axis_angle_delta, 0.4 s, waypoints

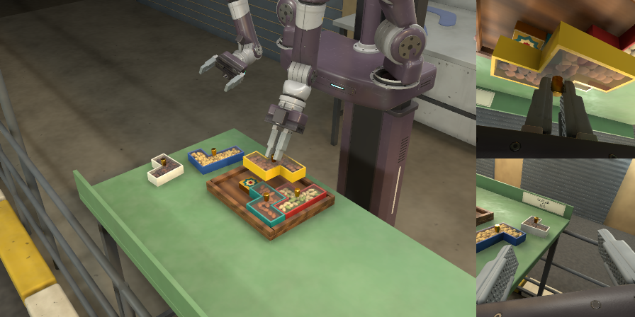R 289 -329 157, 94 32 -7, 32 -85 41, 94. L 418 104 123, 57 16 -81, -27 96 0, 14. Base. Camera 1138 909 818, -50 -67 -55, -79 62 -3

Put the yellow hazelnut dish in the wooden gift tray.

right position: 0.0 0.0 0.0; rotation: -0.89 -0.09 -0.45 0.1
left position: -2.5 0.9 -2.1; rotation: 0.29 0.39 0.87 0.6; gripper: 0.0
base: 0.0 0.0 0.0
